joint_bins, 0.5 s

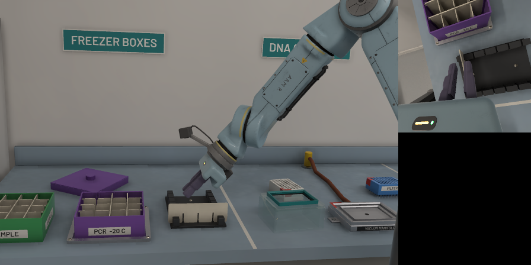R joints -9 35 30 117 65 20 54, 447 365 83, 5 67 -74, 100 -7 0, 14. Torso joints 524. Camera -440 487 419, 96 -15 -23, -15 -99 4

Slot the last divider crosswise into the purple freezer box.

143 146 146 134 148 114 91 50 128
